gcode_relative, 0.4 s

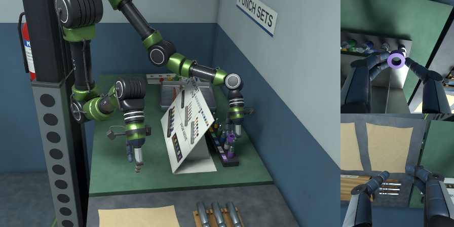R 307 -479 1098, 0 0 -100, -37 93 0, 34, tips 0 -26 146, 12 25 147, -12 25 147. L 659 -72 947, -1 0 -100, 29 -96 0, 30, tips 0 23 145, 12 -24 146, -12 -23 146. Base. Camera 453 -1310 1798, -5 85 -52, 100 8 4

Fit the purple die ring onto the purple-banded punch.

T1 G91 G1 X0.0 Y-0.3 Z-0.2 A0.0 B0.0 C0.0 S34.3
T2 G91 G1 X1.9 Y-10.3 Z-6.8 A0.0 B0.0 C0.0 S14.5
